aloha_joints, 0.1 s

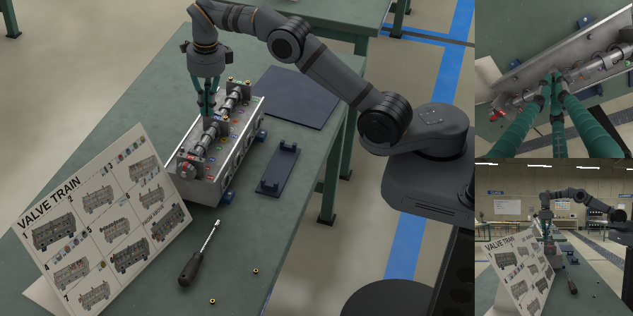R joints -39 48 55 44 -30 98 127, 667 24 176, 0 0 -100, 24 -97 0, 8. Torso joints 756. Base. Camera 57 1404 1320, 27 -70 -66, -93 -36 1
[-0.675, 0.830, 0.955, 0.763, -0.517, 1.709, 2.217, 0.07, 0.756, 0.000, 0.000, 0.000]

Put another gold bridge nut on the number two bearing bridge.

[-0.680, 0.836, 0.957, 0.764, -0.515, 1.705, 2.231, 0.00, 0.756, 0.000, 0.000, 0.000]
